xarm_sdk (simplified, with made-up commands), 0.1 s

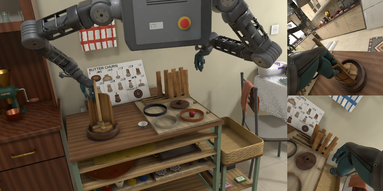R 459 -260 273, 0 0 -100, 98 18 0, 24, tips 15 28 124, 24 66 125, 6 66 126, -10 41 66. L 287 413 209, -3 -6 -100, 47 88 -7, 4, tips 15 -36 124, 24 -54 126, 6 -56 125, -10 -43 56. Base. Camera -1047 126 749, 92 -1 -38, -5 -100 -8
right.set_servo_cartesian([458.6, -260.0, 272.7, -179.8, -0.2, 100.2])
right.set_gripper_position(209)
right.move_thumb(15.2, 27.5, 124.0)
right.move_index(23.6, 65.9, 125.4)
right.move_middle(6.2, 66.3, 125.7)
right.move_ring(-10.0, 40.6, 65.5)
left.set_servo_cartesian([287.4, 412.6, 209.0, -175.9, 0.0, 152.1])
left.set_gripper_position(31)
left.move_thumb(14.6, -36.2, 124.3)
left.move_index(24.4, -53.8, 125.6)
left.move_middle(6.3, -55.8, 124.9)
left.move_ring(-10.0, -43.1, 55.7)
base.move(0.0, 0.0, 0.0)

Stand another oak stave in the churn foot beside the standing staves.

right.set_gripper_position(211)
right.move_index(23.6, 66.0, 125.4)
right.move_ring(-10.0, 40.6, 65.6)
left.set_servo_cartesian([286.8, 412.9, 209.1, -175.9, 0.0, 152.1])
left.set_gripper_position(69)
left.move_thumb(14.6, -33.2, 124.3)
left.move_index(24.4, -56.8, 125.6)
left.move_middle(6.4, -58.7, 124.9)
left.move_ring(-9.9, -43.1, 55.6)
base.move(0.1, 0.0, 0.0)
